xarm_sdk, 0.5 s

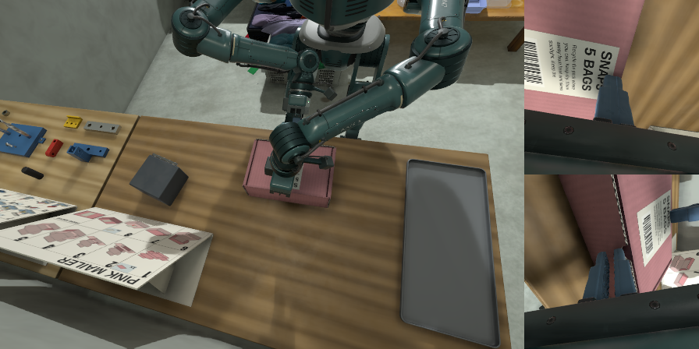R 425 -13 68, 78 8 -62, 61 7 79, 8. L 584 7 95, 4 -13 -99, 99 11 3, 0. Base. Camera 802 133 702, -34 -28 -90, -35 92 -16
right.set_servo_cartesian([425.1, -13.0, 68.1, 128.1, 0.2, 96.2])
right.set_gripper_position(63)
left.set_servo_cartesian([584.1, 6.7, 94.7, 178.3, 7.7, 96.4])
left.set_gripper_position(0)
base.move(0.0, 0.0, 0.0)

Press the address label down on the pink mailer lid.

right.set_servo_cartesian([428.4, -13.6, 66.4, 128.3, 0.3, 96.2])
right.set_gripper_position(70)
left.set_servo_cartesian([512.2, -2.7, 87.5, 178.9, 8.1, 96.4])
base.move(0.1, 0.0, 0.0)
